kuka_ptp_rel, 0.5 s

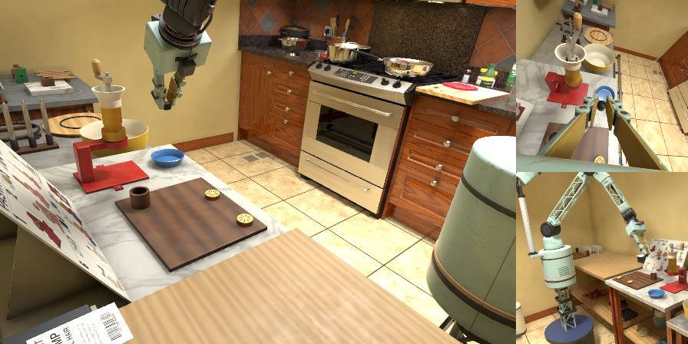R joints 144 43 108 90 -30 -61, -786 -390 1047, -64 15 -76, 6 99 15, 20. Torso joints 221. Base. Camera 64 -814 1299, -66 61 -44, 65 76 7

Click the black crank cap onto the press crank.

PTP_REL {A1 3.17, A2 0.07, A3 -13.78, A4 22.17, A5 9.29, A6 -31.63}
GRIP(8.7)
